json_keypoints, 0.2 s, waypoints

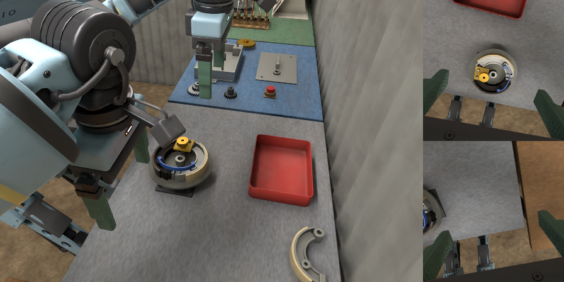R 395 -274 224, -1 2 -100, -1 -100 -2, 110. L 468 -26 274, 0 0 -100, 0 -100 0, 110. Base. Camera 567 -519 548, -15 74 -66, 98 21 1
{"right": {"points": [396.0, -276.1, 344.1, 395.6, -208.5, 225.5, 395.0, -338.5, 222.7]}, "left": {"points": [468.1, -26.3, 393.9, 468.2, -91.3, 274.0, 468.2, 38.7, 273.9]}, "base": [0.0, 0.0, 0.000]}

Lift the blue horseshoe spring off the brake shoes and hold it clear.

{"right": {"points": [394.5, -271.4, 345.1, 394.9, -206.8, 224.9, 395.4, -336.8, 225.3]}, "left": {"points": [468.4, -26.3, 393.4, 468.4, -91.4, 273.4, 468.3, 38.6, 273.4]}}
